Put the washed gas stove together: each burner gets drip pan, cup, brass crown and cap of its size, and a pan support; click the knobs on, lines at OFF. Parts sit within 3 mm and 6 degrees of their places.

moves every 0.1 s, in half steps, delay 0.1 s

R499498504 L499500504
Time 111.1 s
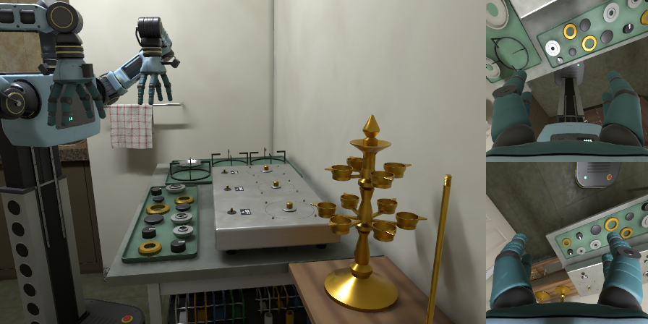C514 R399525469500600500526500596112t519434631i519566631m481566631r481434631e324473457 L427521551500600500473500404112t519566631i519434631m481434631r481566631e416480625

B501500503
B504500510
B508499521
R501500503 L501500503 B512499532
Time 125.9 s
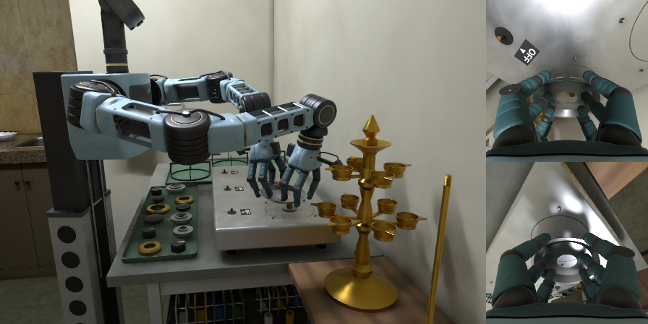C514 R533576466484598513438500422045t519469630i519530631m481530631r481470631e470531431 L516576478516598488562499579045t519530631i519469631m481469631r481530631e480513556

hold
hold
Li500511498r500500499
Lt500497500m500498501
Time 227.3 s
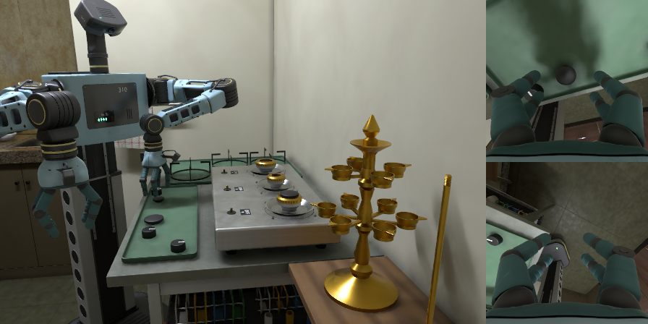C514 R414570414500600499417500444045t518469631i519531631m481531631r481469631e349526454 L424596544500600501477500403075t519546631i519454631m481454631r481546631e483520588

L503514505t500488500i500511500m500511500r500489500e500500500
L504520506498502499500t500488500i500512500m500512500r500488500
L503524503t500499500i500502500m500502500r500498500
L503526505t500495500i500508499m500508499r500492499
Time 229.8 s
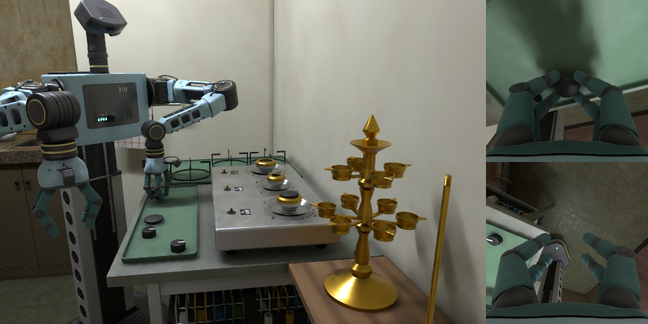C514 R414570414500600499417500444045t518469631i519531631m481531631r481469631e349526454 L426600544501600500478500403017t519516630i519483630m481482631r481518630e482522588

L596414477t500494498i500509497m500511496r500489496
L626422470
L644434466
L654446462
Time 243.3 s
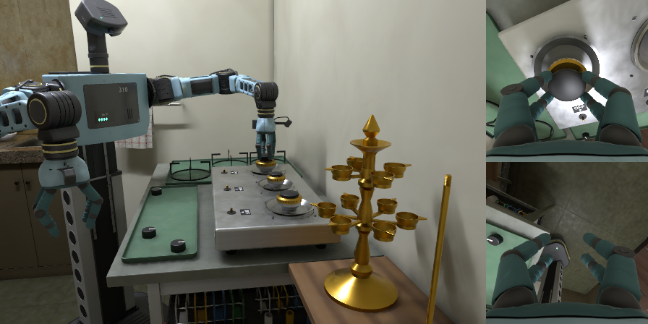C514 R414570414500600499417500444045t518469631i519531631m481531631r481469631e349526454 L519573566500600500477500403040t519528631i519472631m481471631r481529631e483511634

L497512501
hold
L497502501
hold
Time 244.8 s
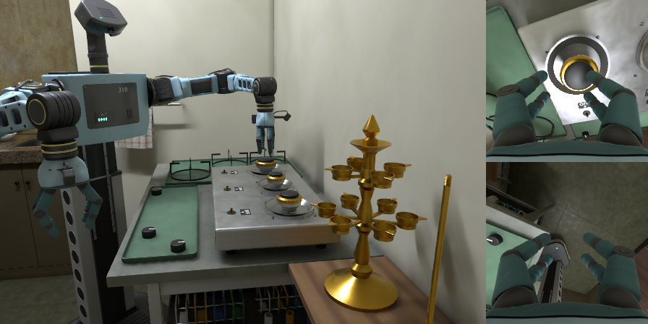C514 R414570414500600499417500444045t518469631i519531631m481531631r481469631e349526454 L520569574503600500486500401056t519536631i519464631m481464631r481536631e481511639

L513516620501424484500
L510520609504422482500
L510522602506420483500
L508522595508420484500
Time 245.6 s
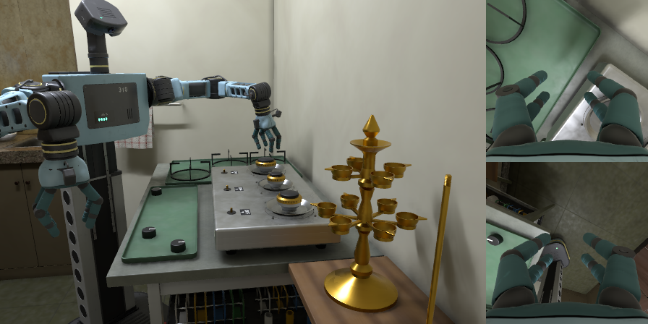C514 R414570414500600499417500444045t518469631i519531631m481531631r481469631e349526454 L524575607516598513564500424056t519537631i519464631m481464631r481536631e468519659

L510522590515420488500
L511522594516420489500
L512522597518420491500
L513524606519420494500
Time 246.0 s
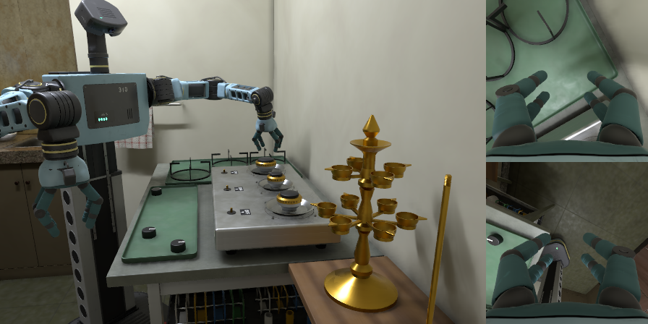C514 R414570414500600499417500444045t518469631i519531631m481531631r481469631e349526454 L526578621513595527591500458056t519537631i519464631m481464631r481536631e466520661

L513526612518422496500
L513528612518432497500
L512526603513444498500
L510524585511462499500
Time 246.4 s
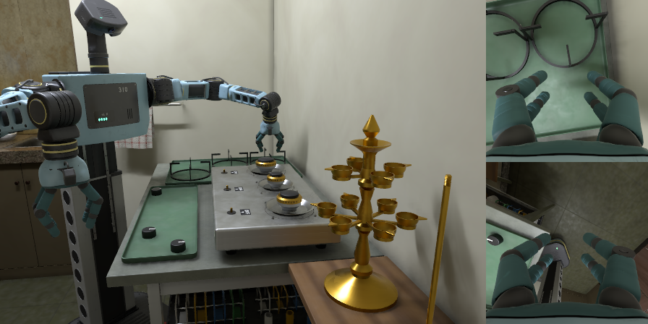C514 R414570414500600499417500444045t518469631i519531631m481531631r481469631e349526454 L528583639501592539600500497056t519537631i519464631m481464631r481536631e466520661

L508520566507478498500
L503516541
L501512523
hold
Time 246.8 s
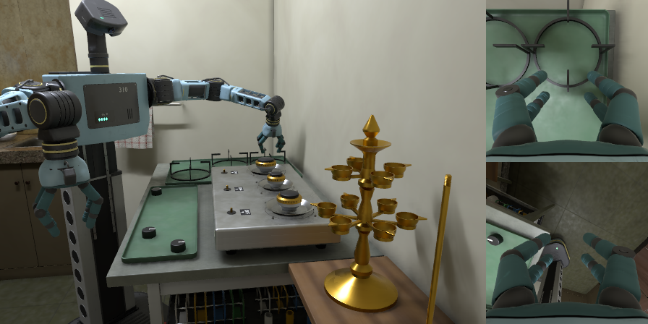C514 R414570414500600499417499444045t518469631i519531631m481531631r481469631e349526454 L529586649496591542599500511056t519537631i519464631m481464631r481536631e466520661

L499502504500500500500
L497500501
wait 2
L497516501t500488500i500512500m500512500r500488500
L499534502
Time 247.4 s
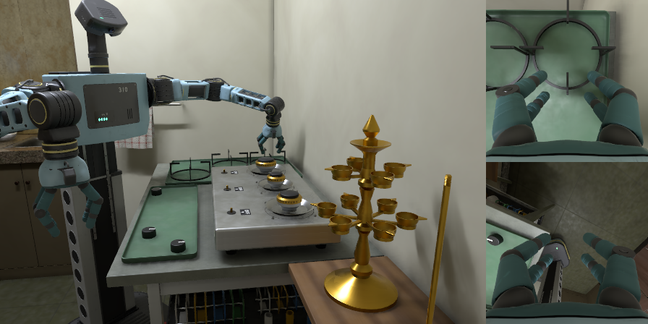C514 R414570414500600499417499444045t518469631i519531631m481531631r481469631e349526454 L530587650496591542599500511056t519537631i519464631m481464631r481536631e466520661

L499546502t500488500i500512500m500512500r500488500
L500544500498500499500t500488500i500513500m500512500r500488500
L498534499t500497500i500506499m500505499r500495499
L497524501t500497500i500505500m500504500r500496500
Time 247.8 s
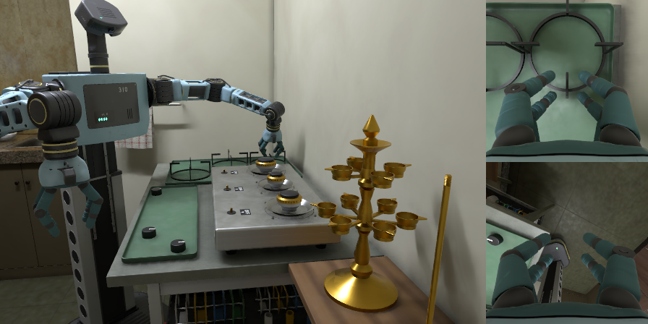C514 R414570414500600499417499444045t518469631i519531631m481531631r481469631e349526454 L530593650495590542599500511028t519522631i519477631m481477631r481523631e467521660

Lt500497499i500504499m500504499r500496499
Lt500493498i500509497m500509497r500491497
Lt500499500i500502500m500502500r500498500
Lt500497500i500505499m500505499r500495499
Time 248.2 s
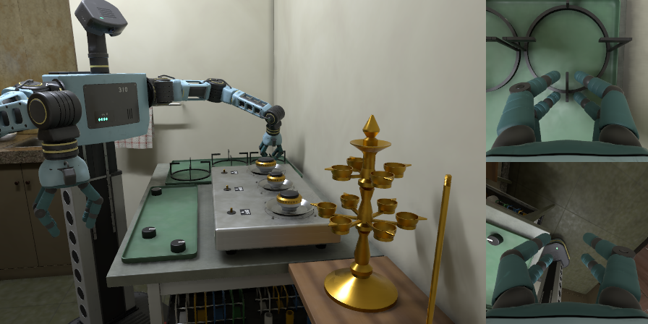C514 R414570414500600499417499444045t518469631i519531631m481531631r481469631e349526454 L530596650495591542599500511016t519517630i519484630m481483630r481517630e467521660

Lt500501501i500500501m500499501r500500501
Lt500496499i500505499m500505499r500495499
Lt500497500i500502501m500502501r500498501
L498498499500502500500t500497501i500503501m500502501r500498501
Lt500497501i500502501m500502501r500498501
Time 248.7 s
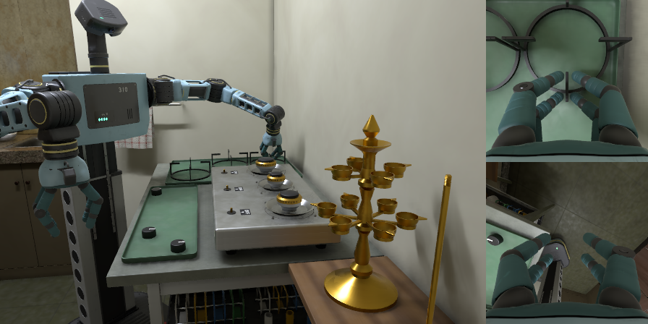C514 R414570414500600499417499444045t518469631i519531631m481531631r481469631e349526454 L530596650495591542599500511008t519513630i519489630m481488630r481512630e467521660

L498498499500504500500t500496501i500504501m500503501r500497501
Lt500495500i500505500m500504500r500496500
Lt500495500i500505500m500505500r500495500
Lt500499500i500500499m500505500r500499500
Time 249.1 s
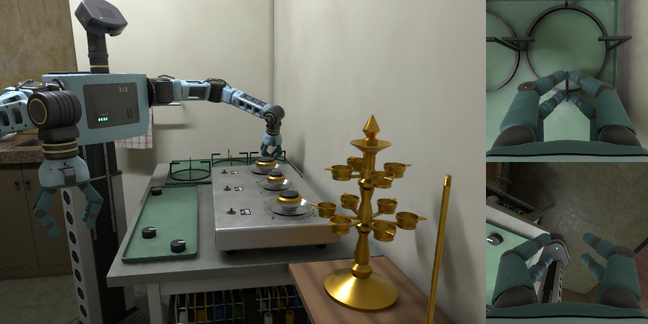C514 R414570414500600499417499444045t518469631i519531631m481531631r481469631e349526454 L530596650496591542600500509002t519509631i519491632m481490631r481510631e467521660

Lt500498499i500504498m500501499r500498499
L497500501t500490496i500515493m500512494r500487494
Lt500483491i500526486m500523487r500475486
L496498501t500479487i500532479m500529481r500470480
L496488501r500471481
L496476501t499481488
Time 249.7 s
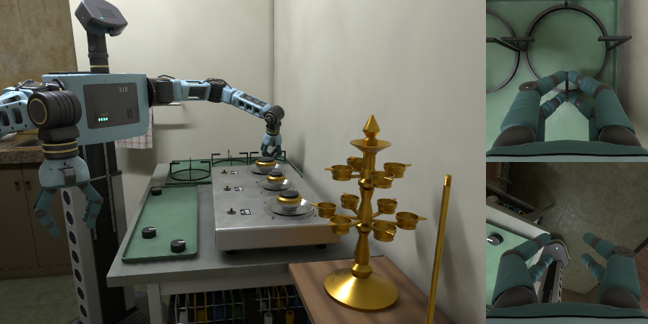C514 R414570414500600499417499444045t518469631i519531631m481531631r481469631e349526454 L530596650496591542600500509000t519506630i519493631m481493630r481507630e467521660

L499450497t499481489
L498422493
L499390477
L501370452502504501500
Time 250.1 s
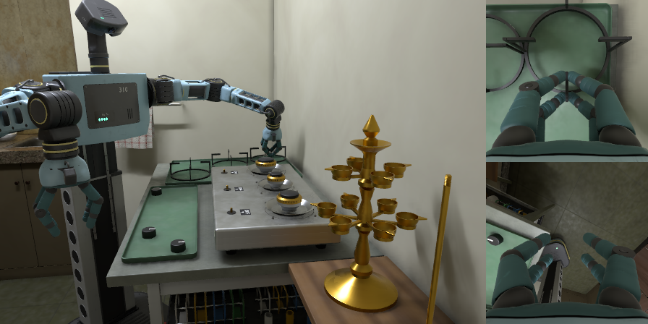C514 R414570414500600499417499444045t518469631i519531631m481531631r481469631e349526454 L530588649496591541600500509000t518507630i519493631m481493630r481507630e466520661

L505382415502516501500
L507406378502528501500
L507436351502540501500
L504454337503548499500
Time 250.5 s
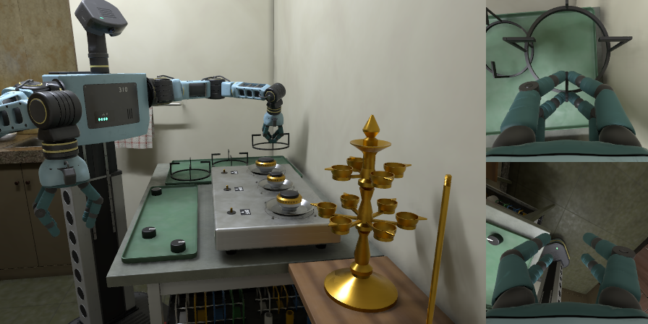C514 R414570414500600499417499444045t518469631i519531631m481531631r481469631e349526454 L531571636500591541600500500000t518507630i519493631m481493630r481507630e468519659

L499464331503554499500e552480425
L493468331503560499500e549478422
L487468331502566501500e546476418
L482468332500570500500e539476420
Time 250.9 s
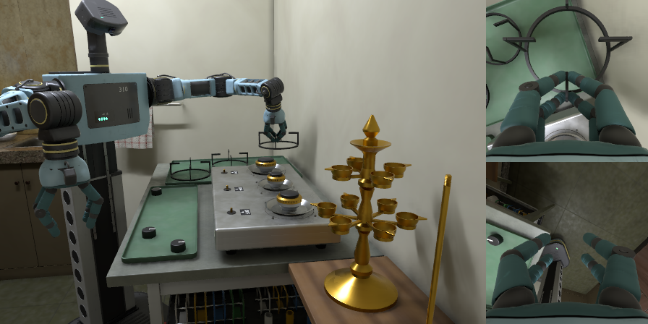C514 R414570414500600499417499444045t518469631i519531631m481531631r481469631e349525454 L533566610513590541596500471000t518507630i519493631m481493630r481507630e476516649

L476468332500572500500
L471468332501572498500
L464468334501572498500
L458468334501572498500
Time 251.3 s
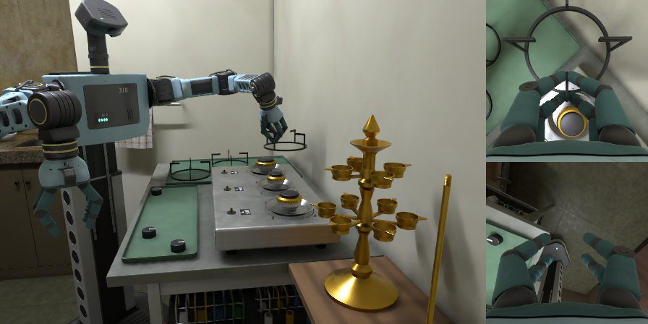C514 R414570414500600499417499444045t518469631i519531631m481531631r481469631e349526454 L530561583527590534578500437000t518507630i519493631m481493630r481507630e482513636

L453468337501572498500
L448468339501570498500
L444468340499566497500
L438470343498562499500
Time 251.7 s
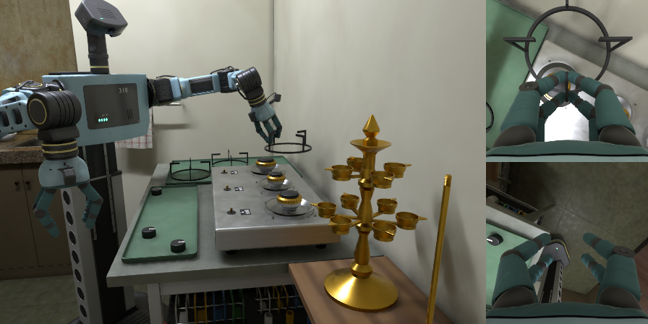C514 R414570414500600499417499444045t518469631i519531631m481531631r481469631e349526454 L524556557538590522549500413000t518507630i519493631m481493630r481507630e485510622

L432470345498556499500
L428476348498550499500
L429504358498542499500e485492392
L436540375498532499500
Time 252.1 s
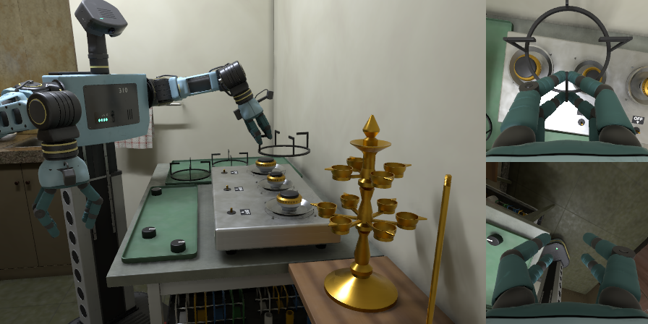C514 R414570414500600499417499444045t518469631i519531631m481531631r481469631e349526454 L514552532543590509521500402000t518507630i519493631m481493630r481507630e486507606

L451574412
L471590446499510497500
L485584476
L494568492t501481490i499531480m499528481r499472482
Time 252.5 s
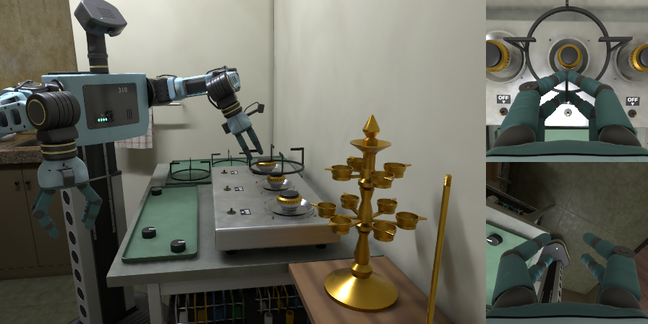C514 R414570414500600499417500444045t518469631i519531631m481531631r481469631e348526454 L507563518544590505510500401000t518507630i519493631m481493630r481507630e484509593

L498546499
L499530504
hold
L499506504
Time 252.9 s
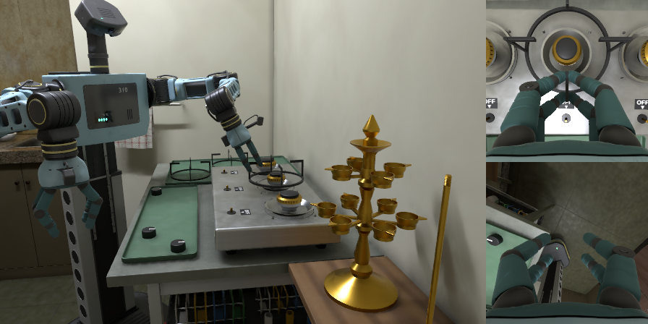C514 R414570414500600499417500444045t518469631i519531631m481531631r481469631e348526454 L507570517544590504510500400000t519507631i519493631m481494630r481507630e484513591

hold
hold
hold
hold
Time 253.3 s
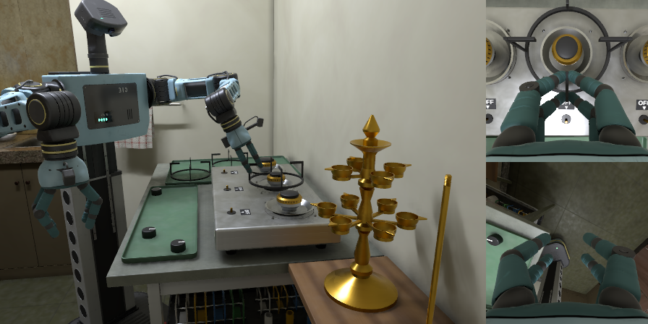C514 R414570414500600499417500444045t518469631i519531631m481531631r481469631e348526454 L507571517544590504510500400000t519507631i519493631m481494630r481507630e484513592

hold
hold
L501496504
hold
hold
L499498504
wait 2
L499508504
L497518503502500501500
L497526503
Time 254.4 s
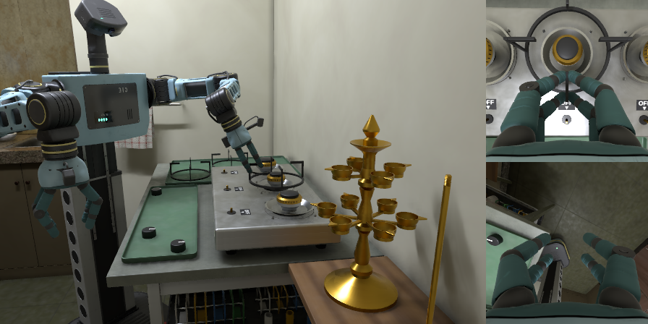C514 R414570414500600499417500444045t518469631i519531631m481531631r481469631e348526454 L507571517544590504510500400000t519507631i519493631m481494630r481507630e484514592

L497526501
L499520502503500499500
L499514502
hold
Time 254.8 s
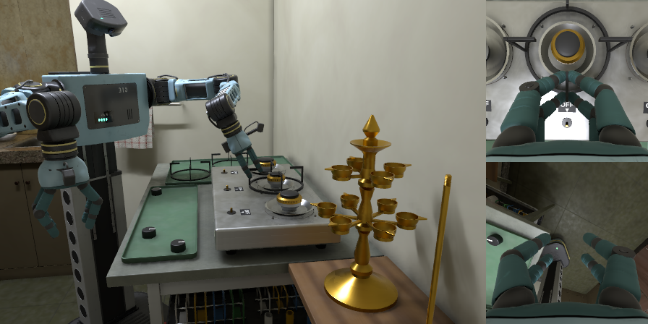C514 R414570414500600499417500444045t518469631i519531631m481531631r481469631e348526454 L507575517544590505510501400000t519507631i519493631m481494630r481507630e484515591

hold
hold
hold
R504500518t500511500i500488500m500488500r500511500 L499498504t500490495i500517491m500515492r500485492
R511500537500496500500 L499494504t499500500i500499500m500501500r500501500
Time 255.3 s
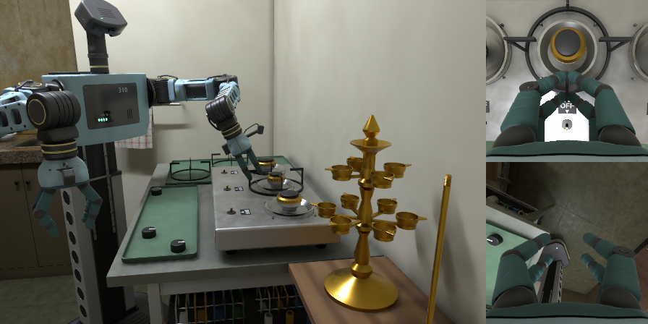C514 R414570414500600499417500444045t518469631i519531631m481531631r481469631e348526454 L507577517544590506510502400000t519507631i519493631m481494630r481507630e483516590

R522502566498488499500t500511500i500488500m500488500r500511500 L495486503t500502500i500498500m500498500r500502500
R531502590497480497500t500501500i500497499m500497499r500503500 L489474503t500504500i500496500m500496500r500504500
R541504619496468494500t500505499i500492498m500492498r500508498 L480460502t500507500i500492500m500492500r500507500
R546506640494456494500t500501500i500499500m500499500r500501500 L477450505499500502500t500507500m500492500r500507500
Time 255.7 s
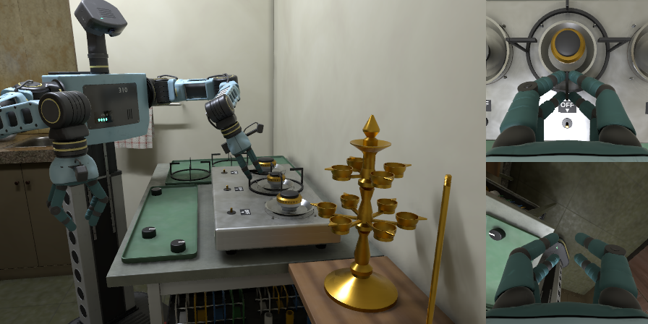C514 R417570421500600498420499440022t518481631i519519631m481519631r481480631e347527454 L506575517544590506510502400003t519510631i519490631m481491631r481510631e483515591

R552508654492444491500t500504499i500494499m500494499r500505499 L485444520m500495500r500504500
R554508661492436491500t500501501i500500501m500500501r500501501 L496444545499496504500
R555508664494430487500t500501500i500497500m500497500r500503500 L508456585499488510500
R557508664496426488500t500498501i500502501m500502501r500498501 L517468620496476520500
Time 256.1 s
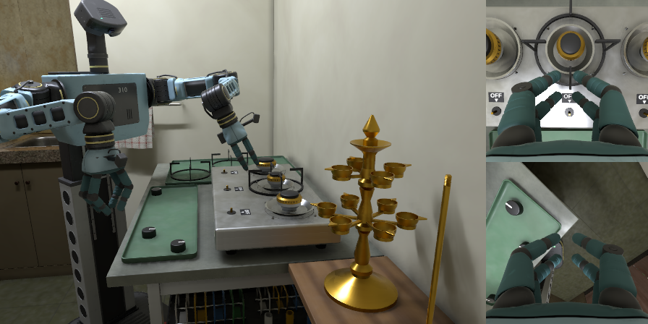C514 R424572443505600494438499422015t518484630i519515630m481515630r481484630e346529454 L504567519543590506510502401017t519517631i519484632m481484631r481516631e484512593

R555508664496422486500t500500501r500499501 L522482644495464528500
R555508659497420484500 L524492656491456535500
R552508654499420483500t500501500 L523498659489452539500
R550508649501420484500 L523502659487450540500e484512642
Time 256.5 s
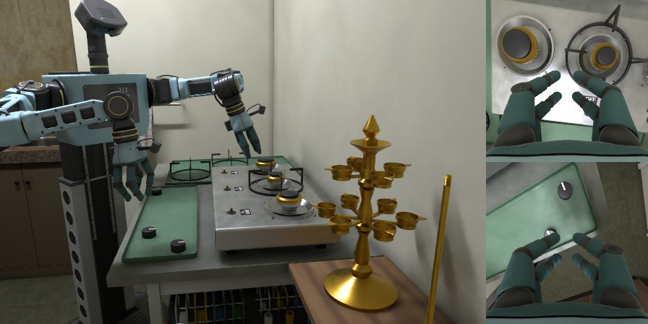C514 R433573468514599495474499403017t518483631i519516631m481516631r481483631e351532455 L506563539531595508525500403017t519517631i519483632m481484631r481516631e486512611

R550508647501420484500 L522504661484450537500
R548508647503420484500 L522506657482452534500
R550508647506420483500 L518506643484460528500
R552508648508420484500 L514508623489470522500
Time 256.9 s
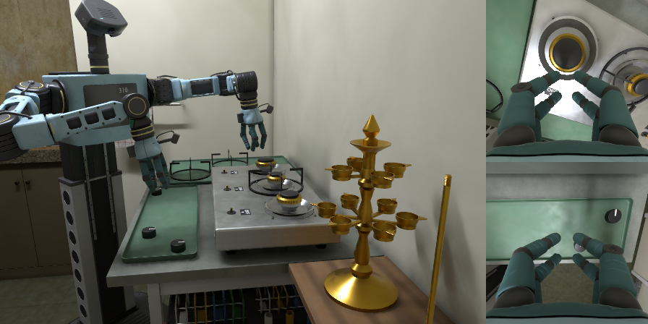C514 R441575491523597503516499401017t518484631i519516631m481516631r481483631e360535458 L509564563510599505549499413017t519517631i519483632m481484631r481516631e483514635

R553508650509420484500 L511508594494482513500
R555508653509422484500 L508508566
R554508655511424487500 L504508539499496502500
R556508656510428489500 L499508521
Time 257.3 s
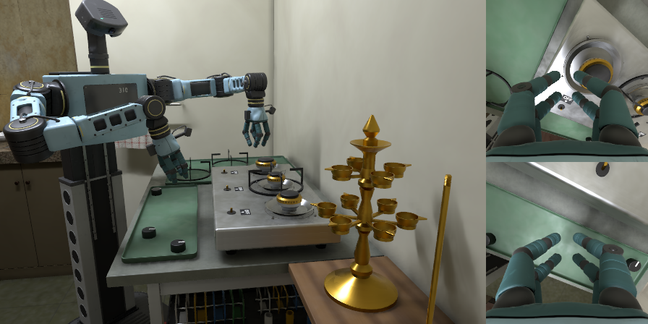C514 R450576515526595518556500417017t518484631i519516631m481516631r481483631e372538464 L511565580500600500560500420017t519517631i519483632m481484631r481516631e476516648

R555508657510434489500
R556508656511440491500
R548508640509452492500 L497500501
R542508621508462494500
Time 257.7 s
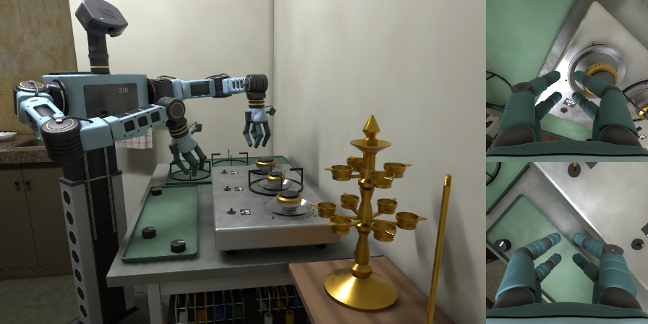C514 R458577540522592531582500443017t518484631i519516631m481516631r481483631e387539475 L512567583500600500561500420017t519517631i519483632m481484631r481516631e475517650

R530510592506476496500
R522510566
R512510540
R505510523501498498500
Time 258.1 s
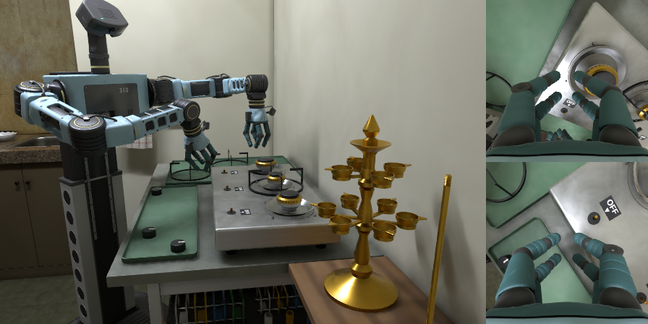C514 R464579557517591538591501458017t518484631i519516631m481516631r481483631e397540487 L512567583500600500561500420017t519517631i519483632m481484631r481516631e475517650

hold
hold
R499500502
hold
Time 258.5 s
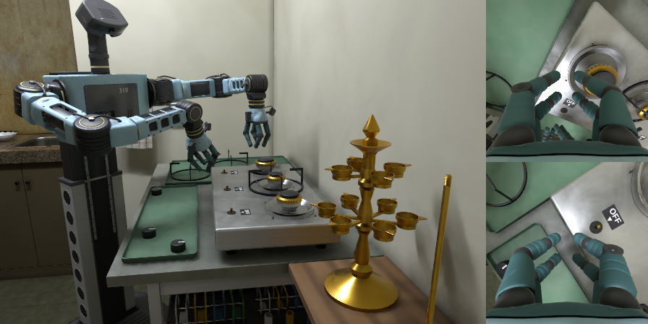C514 R465580560517591538591500458017t518484631i519516631m481516631r481483631e398540489 L512567583500600500561500420017t519517631i519483632m481484631r481516631e475517650

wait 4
R496498499 L496498499
L495498496
hold
R496500499
hold
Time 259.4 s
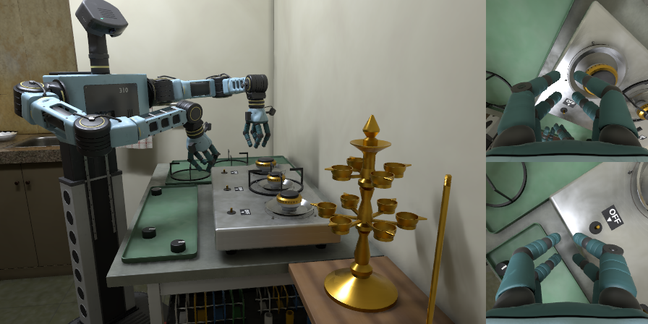C514 R465580560518591538591500458017t518484631i519516631m481516631r481483631e398540489 L512567583500600500561500420017t519517631i519483632m481484631r481516631e475517650

R496500499
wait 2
B500499503
B498497513
B496495528
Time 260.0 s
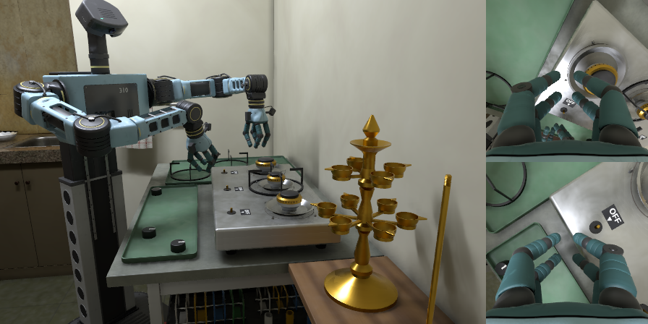C514 R465581560517591538591500459017t518484631i519516631m481516631r481483631e398540489 L512567583500600500561500421017t519517631i519483632m481484631r481516631e475517650

B494492542
B492489554
B491487564
B490485571
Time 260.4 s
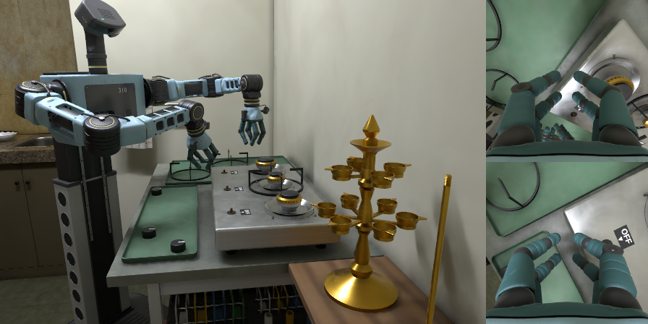C514 R463581570513591540595500469017t518484631i519516631m481516631r481483631e404540492 L507567598500600500569500428017t519517631i519483632m481484631r481516631e462517661

B490484575
B490484576
B490485574
B490486568
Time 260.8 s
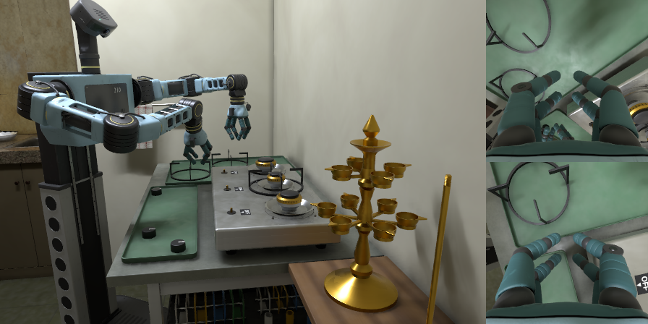C514 R455580588504591542600500490017t518484631i519516631m481516631r481483631e414540499 L492567625500600500583500444017t519517631i519483632m481484631r481516631e435517677

B492488560
B493490549
B495493536
B497496522
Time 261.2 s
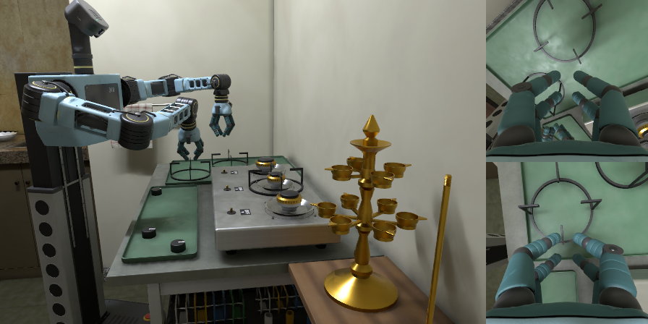C514 R446580602497591542600500508017t518484631i519516631m481516631r481483631e421540507 L475567645500600500592500460017t519517631i519483632m481484631r481516631e410517686

hold
hold
hold
hold
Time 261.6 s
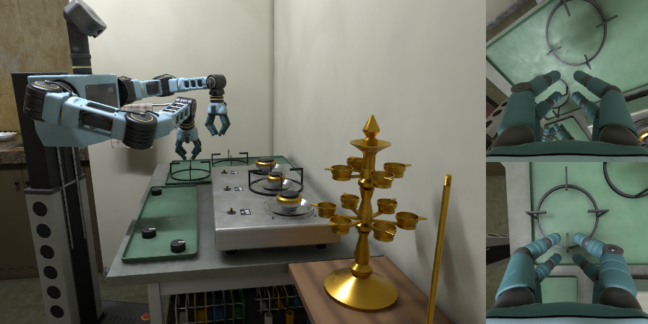C514 R444581605495591542599500512017t518484631i519516631m481516631r481483631e423540509 L471567649500600500593500464017t519517631i519483632m481484631r481516631e405517687

hold
R494510500
R494520500
R493530502500498500500
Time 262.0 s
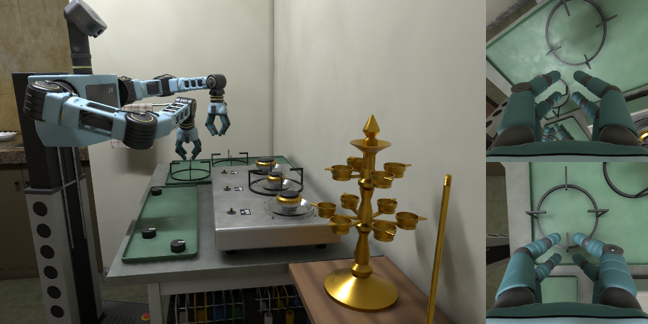C514 R444581605495591542599500512017t518484631i519516631m481516631r481483631e423540509 L471567649500600500593500464017t519517631i519483632m481484631r481516631e405517687

R494530500
R496524501
R496516499
hold
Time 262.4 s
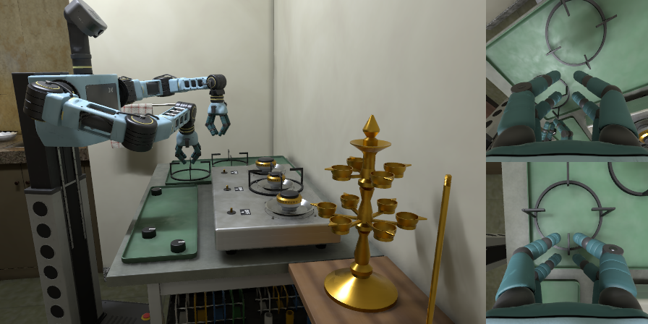C514 R443585605495591542599500513017t518484631i519516631m481516631r481483631e422542509 L471567649500600500593500464017t519517631i519483632m481484631r481516631e405517687

hold
hold
hold
R502516501
R506532502
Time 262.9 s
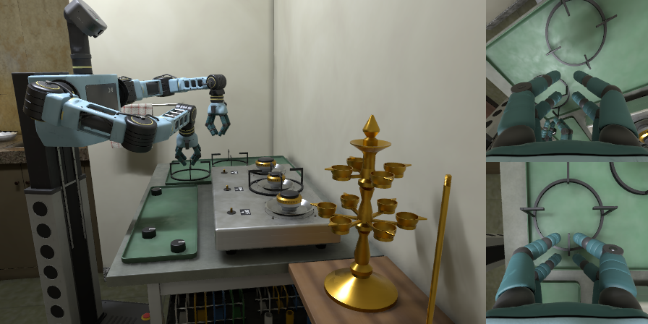C514 R443586605495591542599500513017t518484631i519516631m481516631r481483631e422543509 L471567649500600500593500464017t519517631i519483632m481484631r481516631e405517687

R505544504503498499500
R504544501
R500536500
R499526497500500500500
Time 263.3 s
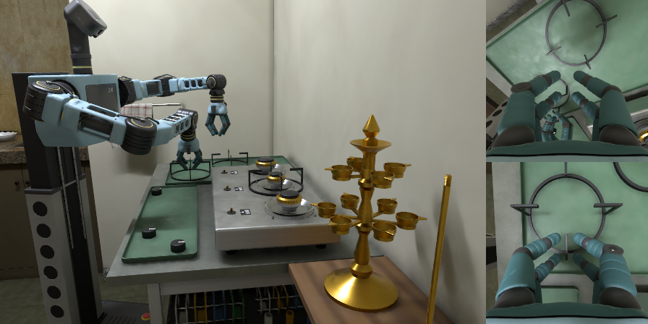C514 R444592606494591542599500513017t518484631i519516631m481516631r481483631e421545510 L471567649500600500593500464017t519517631i519483632m481484631r481516631e405517687

hold
hold
hold
hold
